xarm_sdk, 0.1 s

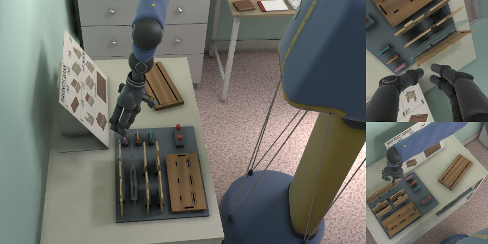R 699 300 1019, 20 16 -97, 37 90 23, 14, tips 0 -19 177, 15 18 178, -15 18 178. Camera 465 1281 2110, 3 -69 -73, -99 -10 6
arm.set_servo_cartesian([699.4, 299.5, 1018.5, 166.7, 7.0, 155.7])
arm.set_gripper_position(78)
arm.move_thumb(0.0, -18.9, 176.7)
arm.move_index(15.2, 17.5, 178.1)
arm.move_middle(-15.2, 17.5, 178.1)

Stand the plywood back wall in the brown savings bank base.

arm.set_servo_cartesian([699.1, 325.0, 1002.4, 165.3, 0.8, 145.1])
arm.set_gripper_position(79)
arm.move_thumb(0.0, -18.8, 176.7)
arm.move_index(15.2, 17.4, 178.5)
arm.move_middle(-15.2, 17.4, 178.5)
